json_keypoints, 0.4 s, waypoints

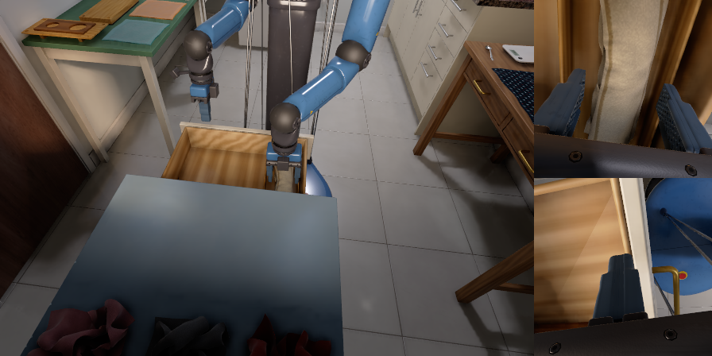R 225 -243 137, 13 0 -99, -99 0 -13, 0. L 380 29 61, 0 6 -100, -1 100 6, 70. Base. Camera 956 28 727, -65 -6 -76, -12 99 3
{"right": {"points": [209.6, -243.0, 256.1, 234.8, -243.0, 138.3, 214.9, -243.0, 135.8]}, "left": {"points": [380.1, 22.1, 180.5, 379.8, 73.6, 63.1, 380.4, -16.1, 58.2]}, "base": [0.0, 0.0, 0.000]}

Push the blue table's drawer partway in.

{"right": {"points": [209.7, -243.0, 256.0, 236.5, -243.1, 138.5, 213.4, -243.0, 135.5]}, "left": {"points": [381.5, 40.4, 224.8, 383.1, 83.1, 105.5, 381.6, 1.3, 104.2]}, "base": [0.0, 0.2, 0.001]}
